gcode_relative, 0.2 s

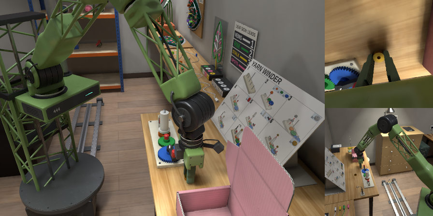R 896 -148 4, 0 0 -100, 64 -77 0, 26. Base. Camera 1128 -697 580, -45 75 -48, 86 51 0

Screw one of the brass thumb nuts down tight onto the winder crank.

G91 G1 X0.0 Y0.0 Z2.9 A0.0 B0.0 C0.2 S16.9
